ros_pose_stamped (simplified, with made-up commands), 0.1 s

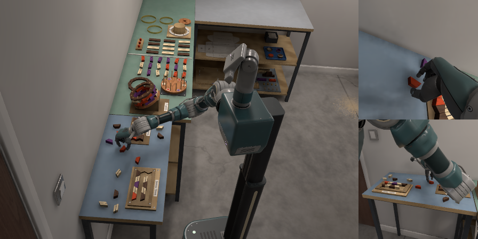R 526 -310 36, 2 -2 -100, 80 -60 3, 19, tips 15 23 124, 15 71 125, 7 44 74, -10 40 66, -21 39 59. Base. Camera 570 1023 1433, -18 -72 -67, -98 20 5
pose: {position: {x: 0.5260, y: -0.3104, z: 0.0361}, orientation: {x: 0.895, y: 0.447, z: 0.006, w: 0.016}}
gripper: {position: 0.0189}
thumb: {thumb_x: 0.0150, thumb_y: 0.0232, thumb_z: 0.1243}
index: {index_x: 0.0148, index_y: 0.0706, index_z: 0.1255}
middle: {middle_x: 0.0066, middle_y: 0.0435, middle_z: 0.0736}
ring: {ring_x: -0.0099, ring_y: 0.0402, ring_z: 0.0660}
little: {little_x: -0.0212, little_y: 0.0389, little_z: 0.0595}
base: {forward: 0.0000, left: 0.0000, turn_left: 0.000}

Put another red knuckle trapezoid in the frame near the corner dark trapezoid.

pose: {position: {x: 0.5275, y: -0.3153, z: 0.0344}, orientation: {x: 0.896, y: 0.443, z: 0.004, w: 0.020}}
gripper: {position: 0.0190}
thumb: {thumb_x: 0.0148, thumb_y: 0.0231, thumb_z: 0.1240}
index: {index_x: 0.0146, index_y: 0.0708, index_z: 0.1254}
middle: {middle_x: 0.0065, middle_y: 0.0437, middle_z: 0.0731}
ring: {ring_x: -0.0099, ring_y: 0.0403, ring_z: 0.0655}
little: {little_x: -0.0209, little_y: 0.0388, little_z: 0.0595}
base: {forward: -0.0001, left: 0.0001, turn_left: 0.000}
